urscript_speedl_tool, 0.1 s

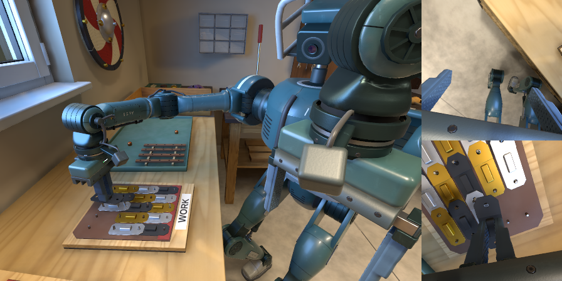R -263 375 412, 1 100 0, -20 0 -98, 11. L 125 205 167, 0 100 0, -58 0 82, 110. Base. Camera 455, 1 46 89, 100 -2 0

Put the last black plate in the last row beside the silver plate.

speedl(in_tool([0.018, 0.049, 0.075, -0.01, -0.02, -0.51]), a=5) # right
rq_move(255) # right
speedl(in_tool([0.000, 0.000, 0.000, 0.00, 0.00, 0.00]), a=5) # left
rq_move(0) # left
set_base([0.000, 0.000, 0.00])
